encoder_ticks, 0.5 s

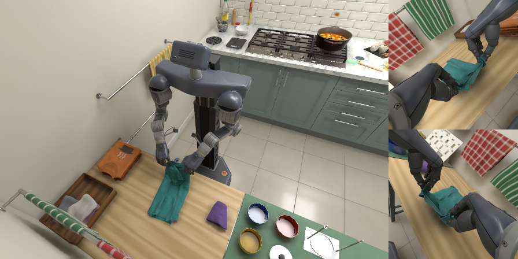R joints -63 -21 40 135 20 -68 3, 338 -57 884, 11 21 -97, 84 51 21, 0, tips 16 35 125, 24 49 125, 2 48 126, -13 47 121, -28 48 109. L joints 2 -24 -19 139 5 -67 -6, 327 68 885, 16 -19 -97, -92 34 -21, 0, tips 13 -38 125, 20 -52 126, 5 -51 126, -12 -47 121, -27 -49 109. Torso joints 558. Base. Camera 813 411 1899, -58 -33 -75, -44 90 -6
1328,1807,2498,3582,2275,1274,2085,0,16,35,125,24,49,125,2,48,126,-13,47,121,-28,48,109,2067,1772,1831,3628,2099,1282,1976,0,13,-38,125,20,-52,126,5,-51,126,-12,-47,121,-27,-49,109,558,0,0,2048

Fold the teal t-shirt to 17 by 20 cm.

1320,2011,2608,3556,2277,1070,1976,0,18,65,112,19,34,119,5,39,121,-13,47,121,-28,48,109,2093,1942,1824,3616,2134,1103,2035,0,18,-68,111,19,-33,118,5,-42,121,-12,-47,121,-27,-49,109,558,0,0,2048
